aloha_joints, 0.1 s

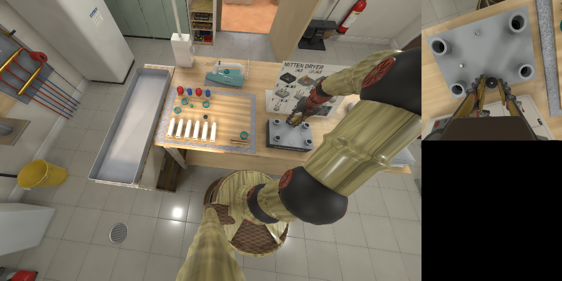R joints 30 7 30 100 1 43 167, 477 -253 84, 1 0 -100, 30 95 0, 30. Torso joints 214. Base. Camera 35 192 795, 38 2 -92, 6 -100 0
[0.521, 0.117, 0.525, 1.742, 0.011, 0.749, 2.920, 0.23, 0.214, 0.000, 0.000, 0.000]

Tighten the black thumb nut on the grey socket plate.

[0.521, 0.118, 0.525, 1.741, 0.012, 0.751, 2.915, 0.27, 0.214, 0.000, 0.000, 0.000]
